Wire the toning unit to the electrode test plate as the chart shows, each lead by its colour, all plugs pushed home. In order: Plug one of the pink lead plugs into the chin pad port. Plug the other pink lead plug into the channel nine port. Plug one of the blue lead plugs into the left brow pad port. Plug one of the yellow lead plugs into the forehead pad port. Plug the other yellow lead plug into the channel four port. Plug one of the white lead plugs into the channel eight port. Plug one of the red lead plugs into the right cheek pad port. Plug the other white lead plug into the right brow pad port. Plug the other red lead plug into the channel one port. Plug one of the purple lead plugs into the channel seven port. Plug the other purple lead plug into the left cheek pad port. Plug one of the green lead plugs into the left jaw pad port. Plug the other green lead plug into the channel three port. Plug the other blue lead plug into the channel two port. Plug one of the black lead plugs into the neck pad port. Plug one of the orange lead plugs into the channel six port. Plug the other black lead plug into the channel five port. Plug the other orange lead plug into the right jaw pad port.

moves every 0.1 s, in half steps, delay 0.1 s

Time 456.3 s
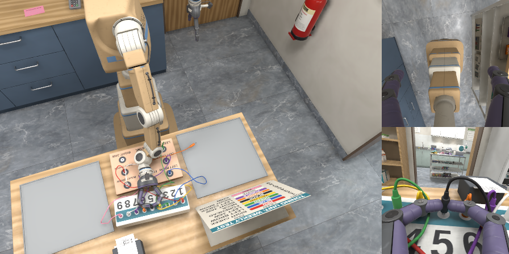C561 R469805313523506403403494477005t500489630i500510630e467747397 L514741524500600500525500403126t500575646i500426647e483660565

R501508502510500500500
R501508502510500500500
R498510501510500500500
R498512501508500502500
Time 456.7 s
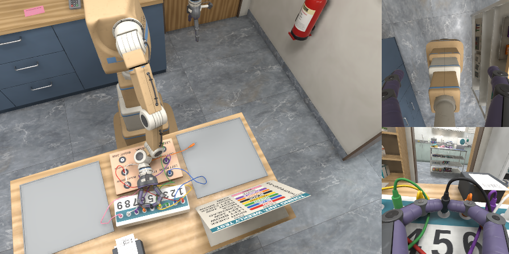C561 R469805313523513404403495476005t500489630i500510630e471742392 L514741523500600500525500403126t500575646i500426647e483660565

R498514501507502500500
hold
hold
R498514501502500499500
hold
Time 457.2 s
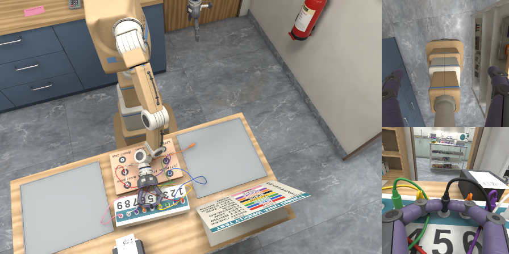C561 R469805313522516404403495477005t500488630i500510631e473740391 L514741524500600500525500403126t500575646i500426647e483660566

hold
R498506501t500513491i500480486
R498500501t500506495i500490493
R499500503t500497500i500503499
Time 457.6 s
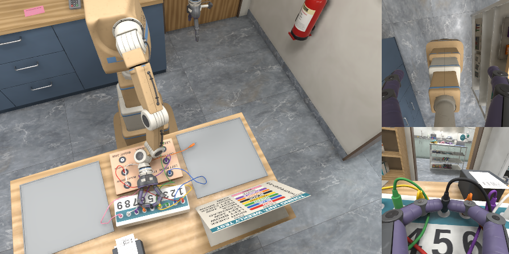C561 R469805313522517404403495477005t500488630i500510631e473739390 L514741524500600500525500403126t500575646i500426647e483660566

Rt500493501i500507500
Rt500493501i500508501
Rt500493501i500508501
Rt500494501i500507501
